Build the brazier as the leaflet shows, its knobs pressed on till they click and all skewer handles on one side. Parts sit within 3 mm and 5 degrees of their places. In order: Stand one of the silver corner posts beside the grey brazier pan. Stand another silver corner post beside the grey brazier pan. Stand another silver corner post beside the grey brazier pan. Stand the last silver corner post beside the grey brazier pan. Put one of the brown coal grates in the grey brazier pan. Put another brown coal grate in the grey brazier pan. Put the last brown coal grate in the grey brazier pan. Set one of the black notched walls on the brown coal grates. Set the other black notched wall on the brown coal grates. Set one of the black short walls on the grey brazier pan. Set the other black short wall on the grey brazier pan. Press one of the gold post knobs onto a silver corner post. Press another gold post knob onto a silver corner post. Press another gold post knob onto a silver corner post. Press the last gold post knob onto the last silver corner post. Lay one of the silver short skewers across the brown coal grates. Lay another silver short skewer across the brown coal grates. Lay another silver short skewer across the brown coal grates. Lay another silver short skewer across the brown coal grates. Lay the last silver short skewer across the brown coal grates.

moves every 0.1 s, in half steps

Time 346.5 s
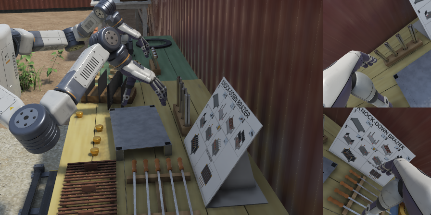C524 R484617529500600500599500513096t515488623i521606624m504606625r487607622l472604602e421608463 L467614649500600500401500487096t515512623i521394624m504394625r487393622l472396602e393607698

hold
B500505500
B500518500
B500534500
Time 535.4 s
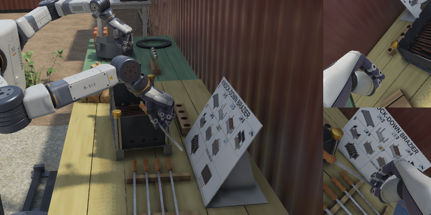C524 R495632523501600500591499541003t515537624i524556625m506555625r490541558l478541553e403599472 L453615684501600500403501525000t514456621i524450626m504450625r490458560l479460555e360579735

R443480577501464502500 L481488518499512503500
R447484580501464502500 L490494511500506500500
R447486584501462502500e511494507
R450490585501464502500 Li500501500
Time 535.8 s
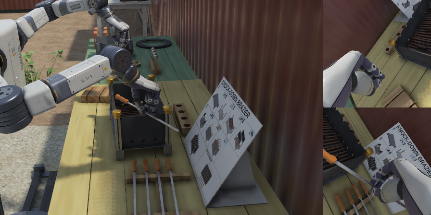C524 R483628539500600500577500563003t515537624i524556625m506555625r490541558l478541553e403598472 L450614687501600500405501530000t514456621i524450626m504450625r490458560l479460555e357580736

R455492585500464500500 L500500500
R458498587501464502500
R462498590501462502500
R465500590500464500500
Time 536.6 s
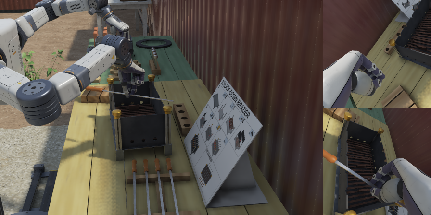C524 R468628577500600500534500594003t515537624i524556625m506555625r490541558l478541553e420600487 L450614687500600500405500530000t514456621i524450626m504450625r490458560l479460555e357580736

R482510596502464499500e550510570
R485512597500464500500e550512577
R489514599500464500500e547506579
R493520599500466500500e544512590
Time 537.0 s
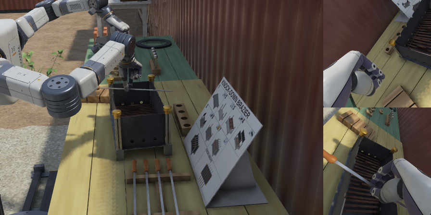C524 R465631598500600500508500600003t515537624i524556625m506555625r490541558l478541553e430602503 L450614687500600500405500530000t514456621i524450626m504450625r490458560l479460555e357580736

R499522600502466499500e539514598 Li499501499
R504524590502470499500e530512591
R506528578502474499500e523512582
R506528554500482500500
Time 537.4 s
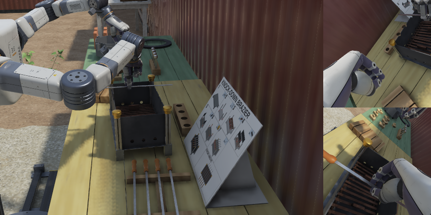C524 R465636617500600500486500599003t515537624i524556625m506555625r490541558l478541553e437604522 L450614687500600500405500530000t514455621i524450625m504450625r490458560l479460555e357580736

R504524530500490500500
R502516511 Li499502500
hold
hold
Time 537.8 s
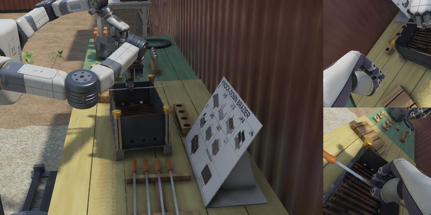C524 R466640622500600500481500598003t515537624i524556625m506555625r490541558l478541553e438606527 L450613687500600500405500530000t514456621i524450626m504450625r490458560l479460555e357580736

hold
R500510500500498500500
R500520500 Lm501500500
R500526500
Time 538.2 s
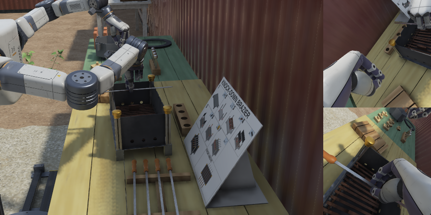C524 R466641622500600500481500598003t515537624i524556625m506555625r490541558l478541553e438607527 L450614687500600500405500530000t514456621i523450626m504450625r490458560l479460555e357580736

R500528500
R500524500502498499500
R500516500
R500508500
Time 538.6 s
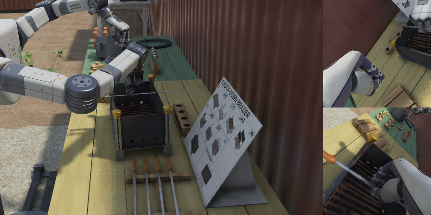C524 R466647622500600501480499598003t515537624i524556625m506555625r490541558l478541553e437610527 L450614687500600500405500530000t514456621i523450626m505450626r490458560l479460555e357580736

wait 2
Rt501504499i499498499m500498499
R500500500t500501500i500501500m500500501
Rt500498500i500502500m500502500
Rt500496500i500504500m500504500
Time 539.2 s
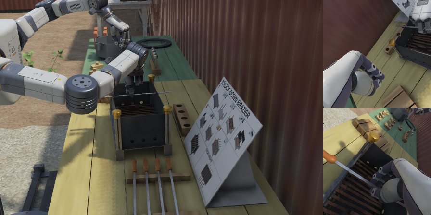C524 R466647622500600501480499598006t515536625i524557625m506557626r490541558l478541553e437610527 L450614687500600500405500530000t514456621i523450626m505450626r490458560l479460555e357580736

Rt500491500i500509500m500509499r500500502l500500502
Rt500493500i500507500r500500503
Rm500505500r500500504l501497503
Rr500500502l501498503
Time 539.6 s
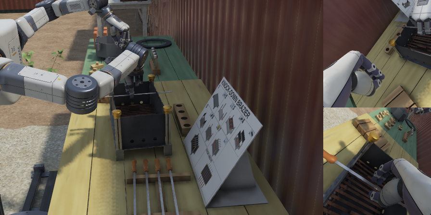C524 R466647622500600501480499598021t515529625i524564625m506565625r490541561l479539555e437610527 L450614687500600500405500530000t514456621i523450626m505450626r490458560l479460555e357580736

R500498500r500500502l501499503
R500486500r500500502l500500502
R501474497500502500500l500500502
R508466482500508500500r500500502l500500502
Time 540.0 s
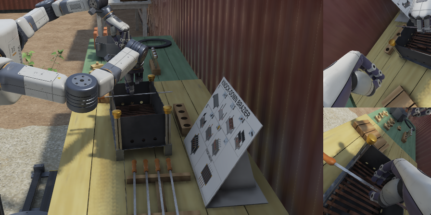C524 R466643621500600501481500598022t515528625i524565625m506565625r490541564l479539558e437609527 L450614687500600500405500530000t514456621i523450626m505450626r490458560l479460555e357580736

R514466461501516502500
R522468438501526502500r500500502e490480443
R526474422500532500500r500499501e483478427
R530480413500534500500
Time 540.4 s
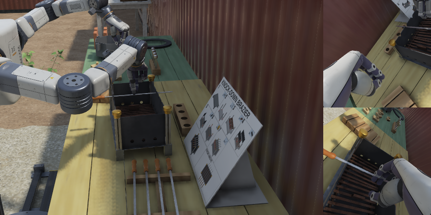C524 R471637607500600501500499600022t515528625i524565625m506565625r490541565l479539559e435605515 L450614687500600500405500530000t514456621i523450626m505450626r490458560l479460555e357580736

R531488410498536501500r500499501
R532492409498538501500
R531494410500536500500
R531496410500536500500
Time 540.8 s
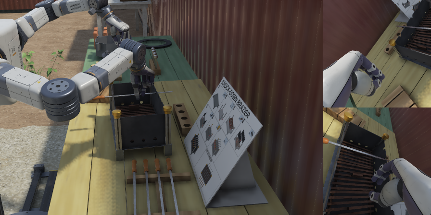C524 R477635588500600501527499596022t515528625i524565625m506565625r491540566l479539559e428604500 L450614687500600500405500530000t514456621i523450626m505450626r490458560l479460555e357580736

R531500410500536500500e462490439
R531504410500536500500e462488443 Lm499500500
R531506410498536501500
R532508412498538501500
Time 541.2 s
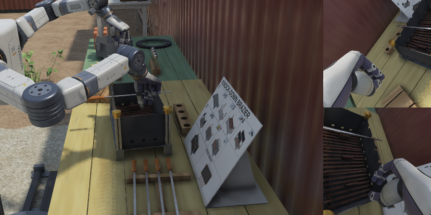C524 R484636569500600501552500586022t515528625i524565625m506565625r491540566l479539559e420602488 L450614687500600500405500530000t514457621i523450626m504450626r490458560l479460555e357580736

R532510412499538498500
R531514410499536498500
R531516410500536500500
R531518410500536500500 Lm501501499
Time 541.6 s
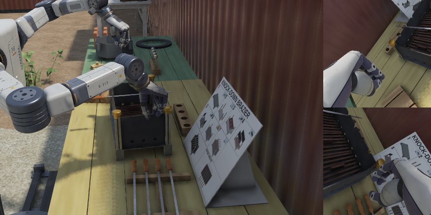C524 R490639550500600501573499569022t515528625i524565625m506565625r491540566l479539559e413602480 L450613687500600500405500530000t513457621i523450625m504450626r490458560l479460555e357580736

R531522410498536501500
R530526413500536500500e475494477
R531530415500536500500
R532534412499536498500
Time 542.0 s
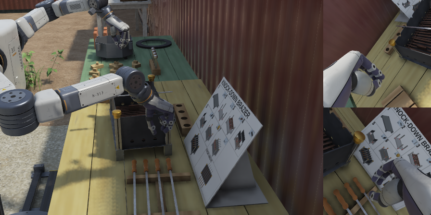C524 R496644533500600501587500550022t515528625i524565625m506565625r491540566l479539559e407602475 L450614687500600500405500530000t514457621i523451625m505450625r490458560l479460555e357580736

R531538415497534499500
R529546416498534501500
R528554417500534500500 Lt500501500
R526564422499532498500
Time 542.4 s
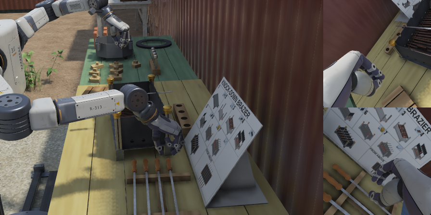C524 R503655513500600500597500524022t515528625i524565625m506565625r491540566l479539559e404604473 L450613687500600500405500530000t514457621i523451625m505450625r490458560l479460555e357580736

R525574428499530498500
R520576447500522500500
R514574464500516500500
R506556483e507514508
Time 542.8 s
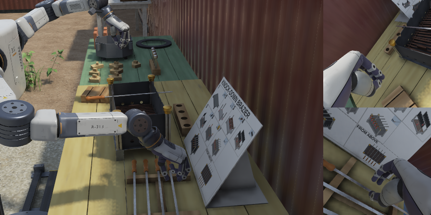C524 R506671503500600501600500509022t515528625i524565625m506565625r490540566l479539559e404609475 L450614687500600500405500530000t514457621i523451625m505450625r490458560l479460555e357580736

R501536495e505504504
R501516497
R500506500
hold
hold
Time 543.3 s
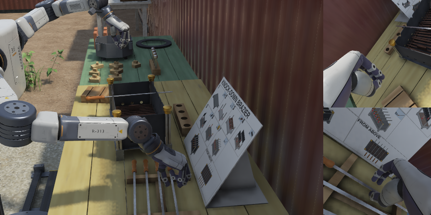C524 R506674502500600500600500509022t515528625i524565625m506565625r491540566l479539559e405610475 L450614687500600500405500530000t514457621i523451625m505450625r490458560l479460555e357580736

R497512499500502500500
R497522499t500506500i500495500m500495500
R499526498
R502522499499500498500t500506500i500495500m500495500
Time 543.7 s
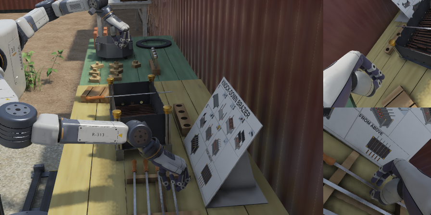C524 R506678502500600500600500508013t515533625i524560625m506561625r491540566l479539559e405611476 L450613687500600500405500530000t514457621i523451625m505450625r490458560l479460555e357580736

R500516500t500505500i500495500m500495500
Rt500505500i500495500m500495500
Rt500505500i500495500m500495500
Ri500494500m500494500 Lt500500501
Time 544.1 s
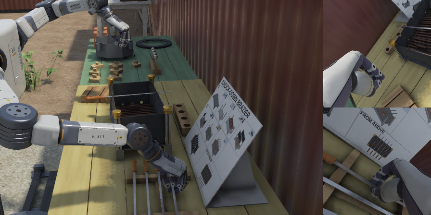C524 R506679502501600500600499508005t515537625i524556626m506556626r491540566l479539559e405612476 L450613687500600500405500530000t514457621i523451625m505450625r490458560l479460555e357580736

Rt500504498i499498499m500498499r500500499
Rt501509496i498497498m500497497r500500497l500501498
Rl501500497
Rt501510497i499496499m500496498r500500497l501500497
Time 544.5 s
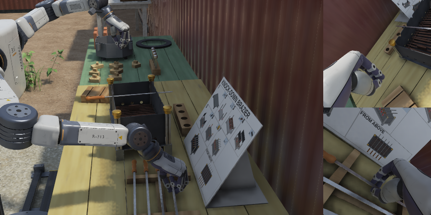C524 R506679502501600500600499508003t515538624i523556625m506556625r491540564l479539557e405612476 L450614687500600500405500530000t514457622i523451625m505450625r490458560l479460555e357580736

Rr500500497l501500498
Ri500494499l500500498
R500498500r500500497l500500498
R500490500
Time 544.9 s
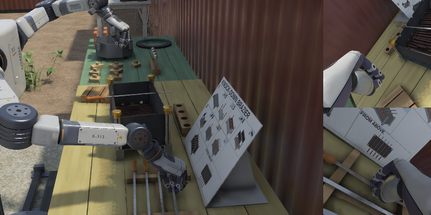C524 R506679502501600500600499508003t515538624i524555626m506556625r491540561l479539555e405612476 L450614687500600500405500530000t514457622i523451625m505450625r490458560l479460555e357580736

R500478500r499501498l500501498
R500458500
R500440500
R500420500t501509498i498496498r500501499l500501499
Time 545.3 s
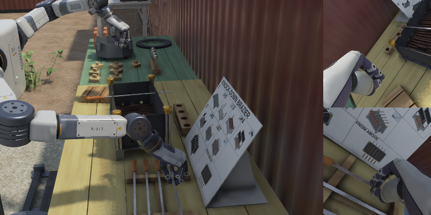C524 R506669502501600500600499508003t515537624i525555626m506556626r490541559l479540553e404609474 L450614687500600500405500530000t514457622i523451625m505450625r490458560l479460555e357580736

R499404503
R499394503
R498394508501496502500r500501499
R491402528501486502500e503468498
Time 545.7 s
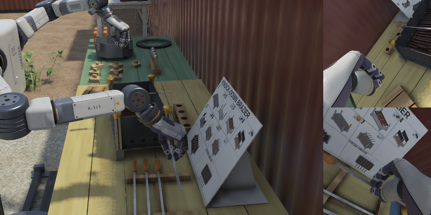C524 R506650503501600500600499509003t515538625i524555626m506556626r490541558l478541552e403603473 L450614687500600500405500530000t514457622i523451625m505450625r490458560l479460555e357580736

R481416551498476501500e504472500
R476434565498470501500e503480501 Lt500501500
R474448573500466500500
R473464576501466502500
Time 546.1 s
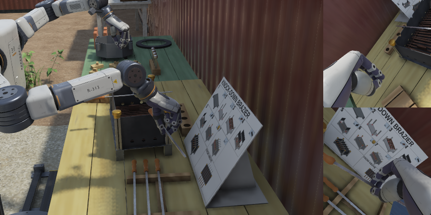C524 R501634517501600499595500532003t515538625i524555626m506556626r490542558l478541552e404599473 L450614687500600500405500530000t514457621i523451625m505450625r490458560l479460555e357580736

R473472576501464502500
R472476579502462499500
R471480577500464500500
R470484580501464502500
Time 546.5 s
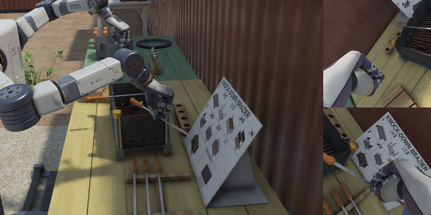C524 R495630534501600499583500556003t515538625i524555626m506556626r490542558l478541552e407599475 L450613687500600500405500530000t514457621i523451625m505450625r490458560l479460555e357580736

R472488579501464502500
R472494579500464500500e523496519
R472494579500464500500
R470494580501462502500
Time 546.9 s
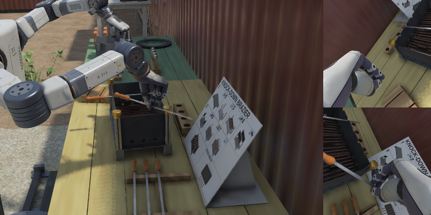C524 R489628549500600499568500573003t515538625i524555626m506556626r490542558l478541552e413598480 L450614687500600500405500530000t514457621i523451625m505450625r490458560l479460555e357580736

R471498577501464502500
R473502576500464500500
R472502579502464499500
R472504579503464501500
